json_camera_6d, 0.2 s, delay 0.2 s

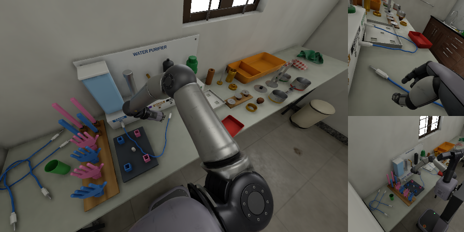R -84 5 678, 5 20 98, 98 17 -9, 15, tips 13 20 104, 13 58 105, 5 37 62, -8 34 55. Base. Head -29 53. Camera 623, 0 -60 -80
{"arm": {"position": [-0.084, 0.005, 0.678], "rotation": [0.187, -0.965, 0.182, 0.981, 0.173, -0.090], "gripper": 0.015, "thumb": [0.013, 0.020, 0.104], "index": [0.013, 0.058, 0.105], "middle": [0.005, 0.037, 0.062], "ring": [-0.008, 0.034, 0.055]}, "base": [0.000, 0.000, 0.000], "head": [-0.505, 0.924]}

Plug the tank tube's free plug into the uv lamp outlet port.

{"arm": {"position": [-0.035, 0.002, 0.712], "rotation": [0.248, -0.955, 0.164, 0.960, 0.220, -0.173], "gripper": 0.015, "thumb": [0.013, 0.020, 0.104], "index": [0.013, 0.058, 0.105], "middle": [0.005, 0.037, 0.062], "ring": [-0.008, 0.034, 0.056]}, "base": [0.000, 0.000, 0.000], "head": [-0.508, 0.924]}
